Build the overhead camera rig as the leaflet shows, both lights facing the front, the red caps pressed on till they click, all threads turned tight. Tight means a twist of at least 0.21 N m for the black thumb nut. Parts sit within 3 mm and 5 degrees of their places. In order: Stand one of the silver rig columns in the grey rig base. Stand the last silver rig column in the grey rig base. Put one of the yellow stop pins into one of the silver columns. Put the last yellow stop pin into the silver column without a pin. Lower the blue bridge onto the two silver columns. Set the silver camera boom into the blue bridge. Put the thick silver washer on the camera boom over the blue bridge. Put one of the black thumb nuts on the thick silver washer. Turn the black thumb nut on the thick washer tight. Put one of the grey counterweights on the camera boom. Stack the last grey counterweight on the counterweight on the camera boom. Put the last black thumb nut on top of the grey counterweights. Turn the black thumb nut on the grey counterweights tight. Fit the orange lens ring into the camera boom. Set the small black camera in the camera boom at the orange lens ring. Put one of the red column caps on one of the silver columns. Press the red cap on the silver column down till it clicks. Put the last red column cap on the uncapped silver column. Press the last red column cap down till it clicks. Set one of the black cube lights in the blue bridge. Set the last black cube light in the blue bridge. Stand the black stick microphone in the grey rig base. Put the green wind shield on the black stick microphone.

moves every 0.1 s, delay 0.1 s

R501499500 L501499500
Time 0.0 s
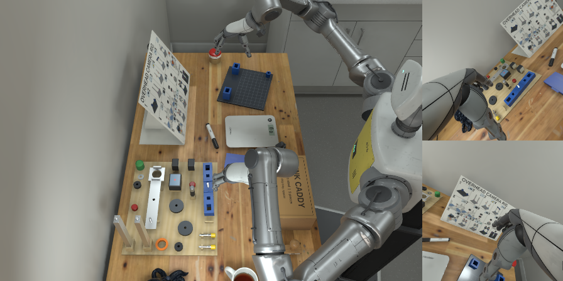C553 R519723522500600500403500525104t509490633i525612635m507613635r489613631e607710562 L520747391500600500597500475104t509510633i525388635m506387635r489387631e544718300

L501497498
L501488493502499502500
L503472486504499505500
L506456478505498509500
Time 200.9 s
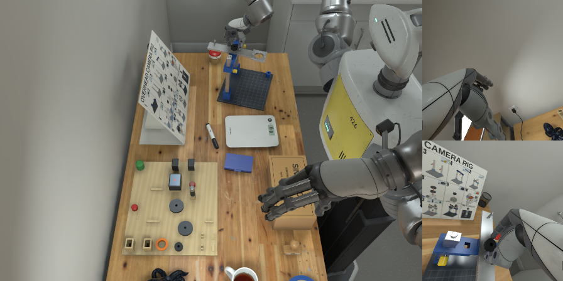C553 R523746560502600499422502563020t514526634i516576636m507547580r489544571e599630549 L537640324452587489586549516104t509510633i525388635m506387635r489387631e619639260

Rt501504500i500494500
Rt501506500i500494500
Rt501506499i501494499
Rt502518495i503484495m500500498r500500498
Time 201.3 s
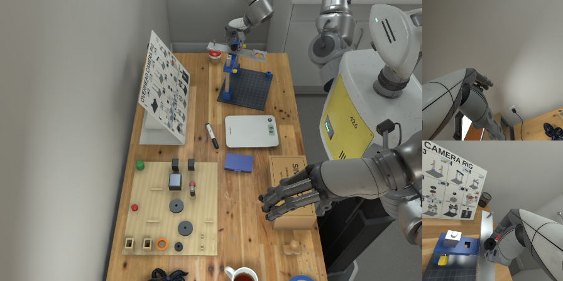C553 R523746560502600499422502563014t515529635i516571636m507547580r489544571e599630549 L537640324452587489586549516104t509510633i525388635m506387635r489387631e619639260

Rt503529489i505473489m500500496r500500497
R502499499500503500500t503531488i505470487r500500497
R501499499500521500500t503532488i504469487m500500497r500500497
R501499500499540500500t503531488m500500497r500500497
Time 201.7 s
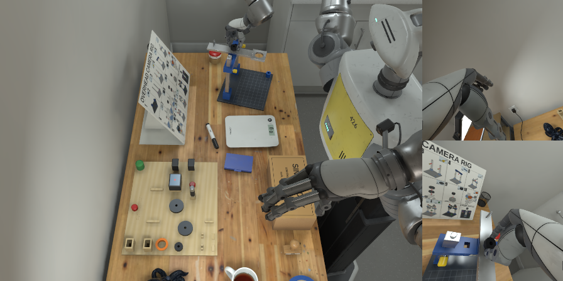C553 R523746561502600499426502567011t515531634i518569635m507548576r489544568e599630549 L537640324452587489586549516104t509510633i525388635m506387635r489387631e619639260

R500499500499549500500t503531488m500500497r500500497
R500499499499550500500t504531488i499470487m500500497r500500497
R500499499499551500500t504531488m500500497r500501497
R501499500499551500500t505531488m500500497r500501497
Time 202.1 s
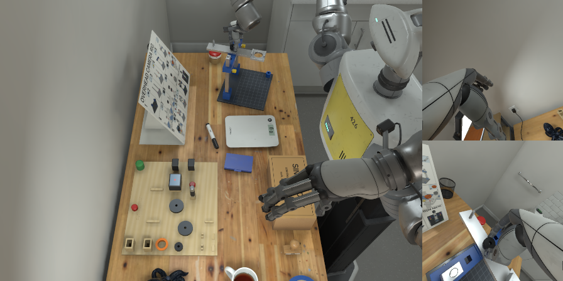C553 R523746561499600497486503599011t515532634i521569636m507548573r489544564e591636553 L537640324452587489586549516104t509510633i525388635m506387635r489387631e619639260

R502499500499551499500t505531488m500500497r500501497
R502499500499551499500t505532488m500500497r500501498
R502499499498551500500
R502500499498551500500t505532488i503471488m500501498r500501499
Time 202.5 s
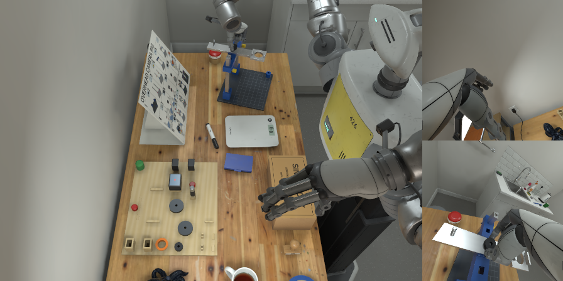C553 R523746561496600497557505582011t515531634i518569635m507548569r489545561e579643555 L537640324452587489586549516104t509510633i525388635m506387635r489387631e619639260

R502499500498551500500
R501499500498551500500
R501500500498551500500i500470487
R502500501499548500500
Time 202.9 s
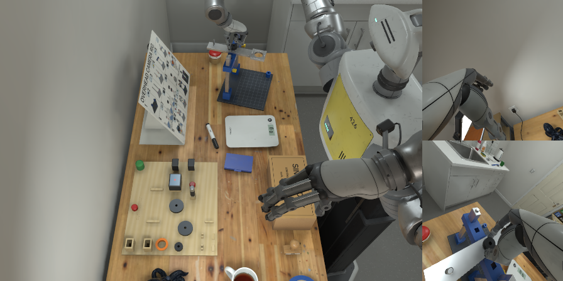C553 R523746560494600498598507521011t515531634i523569636m507549567r489546560e572648555 L537640324452587489586549516104t509510633i525388635m506387635r489387631e619639260

R501499501499531500500
Ri505471488
hold
hold
